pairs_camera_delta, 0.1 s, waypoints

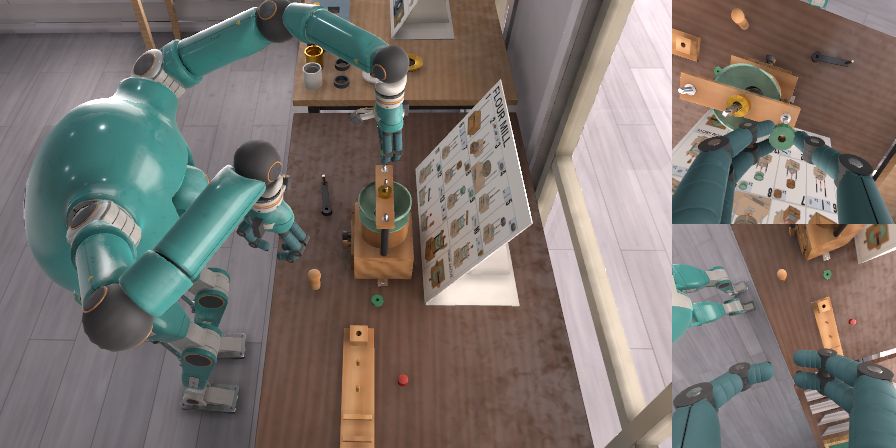R -112 51 1079, 3 61 79, 94 24 -23, 19, tips 0 -19 129, 12 17 131, -12 17 130. L 114 -164 1315, 4 62 78, -22 -76 61, 18, tips 0 18 145, 12 -18 146, -12 -17 147. Base. Camera 1221, -3 -62 -79

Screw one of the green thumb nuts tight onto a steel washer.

R: position x=+0 y=+0 z=+1 rotation rx=+0.3 ry=+0.0 rz=-0.2 grip=-1 thumb thumb_x=+0 thumb_y=+0 thumb_z=+0 index index_x=+0 index_y=+0 index_z=+0 middle middle_x=+0 middle_y=+0 middle_z=+0 | L: position x=-2 y=+8 z=+14 rotation rx=+0.1 ry=+0.1 rz=+0.2 grip=-15 thumb thumb_x=+0 thumb_y=-17 thumb_z=-7 index index_x=+0 index_y=+17 index_z=-6 middle middle_x=+0 middle_y=+14 middle_z=-5 | base forward=+0 left=+0 turn_left=+0.0
